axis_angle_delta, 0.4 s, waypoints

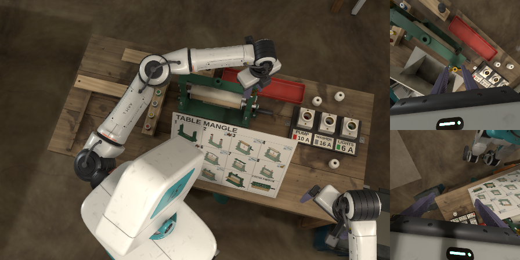R 393 -310 1150, 0 0 -100, 0 100 0, 128. L 584 103 1045, 1 1 -100, 97 -26 1, 39. Base. Camera 94 -146 2214, 21 24 -95, 70 -71 -3

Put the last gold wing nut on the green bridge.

right position: 0.0 0.1 0.0
left position: 0.0 0.0 -1.2; rotation: 0.92 0.15 0.36 0.2; gripper: 2.9
base: 0.0 0.0 0.0
